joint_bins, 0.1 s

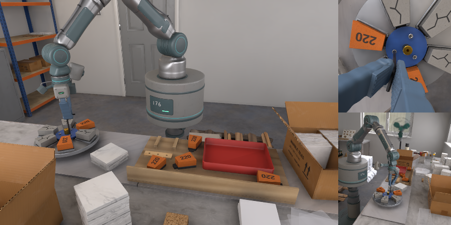R joints 15 43 92 -1 45 -151, 611 -162 938, 0 -2 -100, -69 -73 1, 4. Torso joints 229. Base. Camera 1157 610 1353, -79 -44 -42, -49 87 -1

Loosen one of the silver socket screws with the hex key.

128 128 128 128 128 128 0 128 128 128 128
